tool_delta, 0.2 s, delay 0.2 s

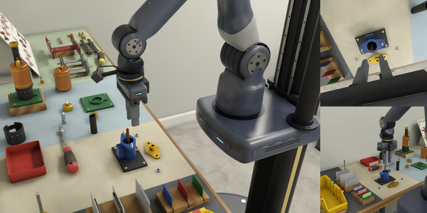R -74 525 795, 1 100 1, -40 0 91, 26. Base. Camera 1519, 0 52 85, 100 0 0

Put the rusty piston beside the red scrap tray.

R518500542500500500500 B500500500
